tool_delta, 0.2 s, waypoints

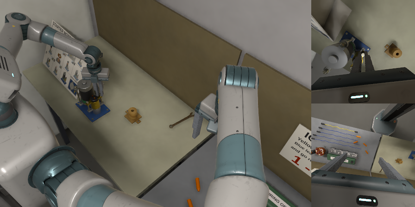R 173 666 406, 0 100 0, -72 0 69, 128. L -289 1075 990, 0 100 0, 100 0 -5, 12. Base. Camera 1202, 0 76 65, 100 -1 0

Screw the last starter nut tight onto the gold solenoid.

R500500500500500500500 L499500500499501577488 B500500500
